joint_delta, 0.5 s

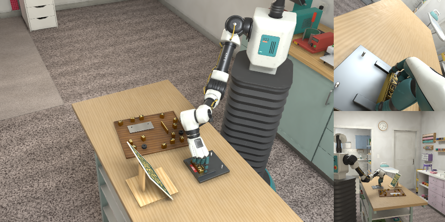R joints 35 5 71 30 -78 -45, 595 -191 40, 1 0 -100, 72 70 1, 52, tips 16 1 125, 16 92 127, 6 45 63, -10 43 56, -22 41 51. Torso joints 434. Base. Camera 1725 -57 1204, -76 -21 -61, -29 96 4

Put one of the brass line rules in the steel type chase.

R506505488505504495485t501523499i501479501m500500500r500500500l500500500 B500500500
